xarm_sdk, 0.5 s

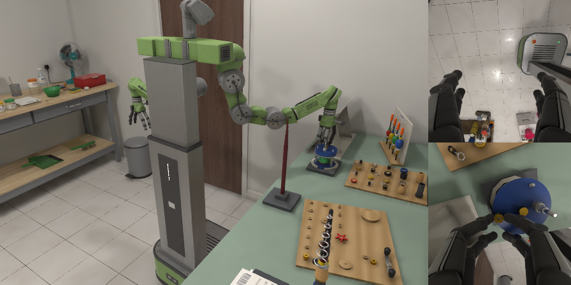R 447 -542 128, -1 0 -100, -99 13 1, 15, tips 18 -16 147, 18 15 146, -18 12 146, -18 -12 146. L 37 471 124, 0 0 -100, 0 -100 0, 126, tips 18 74 147, 18 -74 147, -18 -74 147, -18 74 147. Base. Camera -1080 -1060 820, 70 59 -41, 63 -77 -3
right.set_servo_cartesian([447.4, -542.0, 128.0, 179.6, 0.0, -97.6])
right.set_gripper_position(100)
right.move_thumb(18.2, -16.1, 147.1)
right.move_index(18.4, 14.9, 146.4)
right.move_middle(-18.4, 12.0, 145.8)
right.move_ring(-18.4, -12.1, 145.9)
left.set_servo_cartesian([36.7, 471.4, 124.1, 180.0, 0.1, 0.0])
left.set_gripper_position(850)
left.move_thumb(18.4, 74.0, 146.6)
left.move_index(18.4, -74.1, 146.5)
left.move_middle(-18.4, -74.1, 146.5)
left.move_ring(-18.4, 74.1, 146.5)
base.move(0.0, 0.0, 0.0)

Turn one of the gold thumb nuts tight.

right.set_servo_cartesian([459.4, -548.3, 128.3, 180.0, 0.1, -140.9])
right.set_gripper_position(2)
right.move_thumb(18.1, -4.1, 142.6)
right.move_index(18.4, 2.9, 141.4)
right.move_middle(-18.4, 1.0, 140.8)
right.move_ring(-18.4, -1.1, 140.9)
left.set_servo_cartesian([36.6, 471.4, 124.2, 180.1, 0.1, 0.0])
